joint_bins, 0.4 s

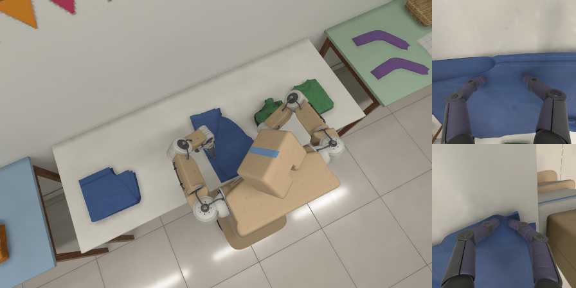R joints 77 12 -124 113 -60 -26 22, 234 -155 18, 0 0 -100, -97 26 0, 16, tips 0 -17 146, 0 16 147. L joints 84 5 -128 79 -47 2 -13, 380 111 22, 0 -9 -100, 100 0 0, 66, tips 0 42 146, 0 -41 147. Torso joints 568. Base. Camera -70 261 1512, 30 -12 -94, -43 -90 -2

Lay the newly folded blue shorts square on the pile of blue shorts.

128 128 128 128 128 128 128 33 128 128 128 128 128 128 127 127 127 126 129 128 127 135 128 128 128 128 128 128 128 128 128 128
